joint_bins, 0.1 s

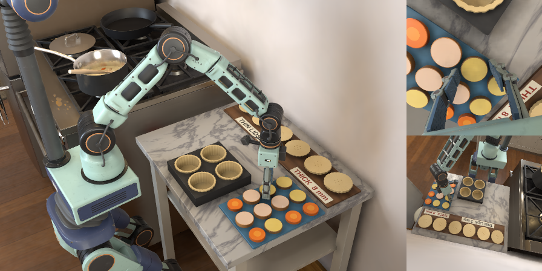R joints 17 41 -22 96 20 47 -2, 470 -289 837, 0 0 -100, 72 69 0, 64. Torso joints 308. Base. Camera -293 -1140 1941, 41 67 -62, 83 -55 -4

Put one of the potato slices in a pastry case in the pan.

128 128 128 128 128 128 128 119 128 128 128 128
